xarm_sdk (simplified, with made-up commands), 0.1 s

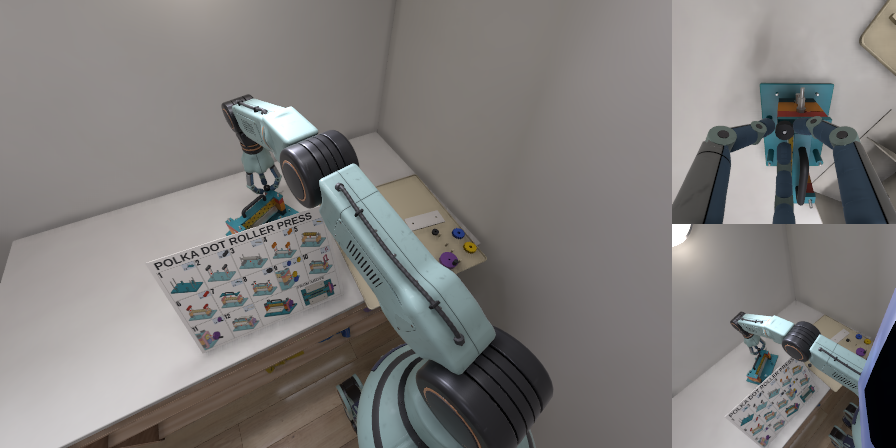R 668 126 121, -1 -1 -100, -100 3 1, 26, tips 0 -20 147, 18 11 147, -18 11 146. Base. Head -26 54. Camera 37 178 732, 52 -25 -81, -44 -90 0
arm.set_servo_cartesian([668.1, 125.6, 121.1, 179.5, -0.4, -91.6])
arm.set_gripper_position(154)
arm.move_thumb(0.0, -20.5, 146.5)
arm.move_index(18.1, 10.5, 146.7)
arm.move_middle(-18.4, 10.7, 146.5)
base.move(0.0, 0.0, 0.0)
head.move(-25.9, 54.3)

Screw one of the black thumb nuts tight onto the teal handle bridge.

arm.set_servo_cartesian([668.1, 125.6, 119.1, 179.6, -0.4, -91.6])
arm.set_gripper_position(98)
arm.move_thumb(0.0, -15.4, 146.5)
arm.move_index(14.1, 7.5, 146.7)
arm.move_middle(-14.4, 8.8, 146.4)
base.move(-0.1, 0.0, 0.0)
